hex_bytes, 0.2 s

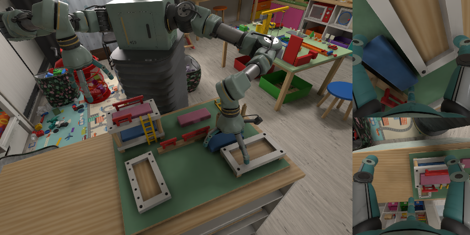R -351 344 559, 0 100 0, 97 0 -25, 142, tips 0 -82 147, 71 41 147, -71 41 147. L 154 572 417, 7 98 -19, 34 -21 -92, 142, tips 0 93 139, 83 -47 138, -83 -47 137. Base. Camera 611, -7 69 72, 100 10 0

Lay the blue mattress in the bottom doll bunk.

8008008008008008000008008008008008008008008008008398C067A800800800000800800800800800800800800800800800800
